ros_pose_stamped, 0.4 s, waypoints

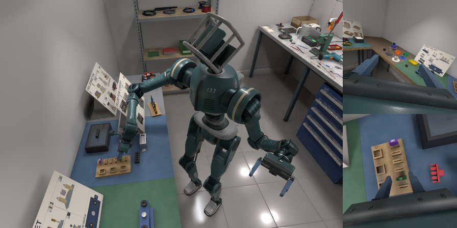R 560 -224 74, 40 -24 -88, -53 -85 -1, 46. L 272 482 310, 99 11 -7, 11 -99 5, 110. Base. Camera 799 581 1029, -48 -59 -65, -76 65 -4
right_pose: {position: {x: 0.5596, y: -0.2245, z: 0.0743}, orientation: {x: 0.932, y: -0.269, z: 0.234, w: 0.062}}
right_gripper: {position: 0.0457}
left_pose: {position: {x: 0.2720, y: 0.4819, z: 0.3097}, orientation: {x: -0.729, y: -0.058, z: -0.682, w: 0.020}}
left_gripper: {position: 0.1100}
base: {forward: 0.0000, left: 0.0000, turn_left: 0.000}

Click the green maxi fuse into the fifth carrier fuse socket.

right_pose: {position: {x: 0.5576, y: -0.2230, z: 0.0466}, orientation: {x: 0.932, y: -0.268, z: 0.234, w: 0.065}}
left_pose: {position: {x: 0.2722, y: 0.4819, z: 0.3096}, orientation: {x: -0.729, y: -0.058, z: -0.682, w: 0.020}}
base: {forward: 0.0000, left: 0.0002, turn_left: 0.000}
